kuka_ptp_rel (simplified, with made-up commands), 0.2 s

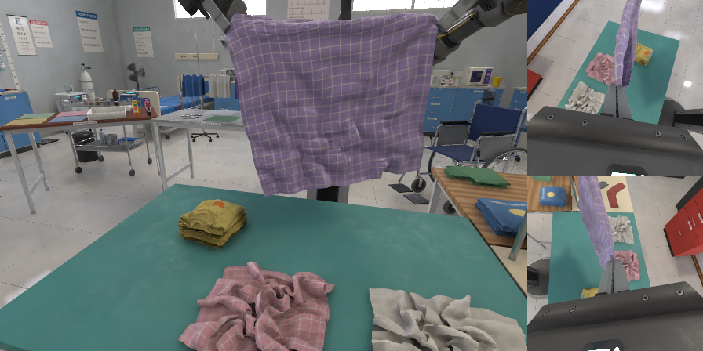R joints 124 25 -117 39 -68 64 28, 692 -263 1338, 25 66 -71, 95 -3 31, 2. L joints 121 31 -97 69 -62 40 64, 652 163 1336, 25 -67 -70, -97 -16 -19, 1. Torso joints 785. Base. Camera 1341 -53 1277, -91 -18 -37, -20 98 0

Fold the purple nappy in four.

R: PTP_REL {A1 0.66, A2 1.53, A3 4.16, A4 2.98, A5 -2.74, A6 -4.13, A7 -0.45}
R: GRIP(0.0)
L: PTP_REL {A1 0.19, A2 1.52, A3 0.80, A4 2.00, A5 -0.11, A6 -0.60, A7 0.52}
L: GRIP(0.0)
SET_base({forward 0.4, left 0.0, turn_left -0.13})
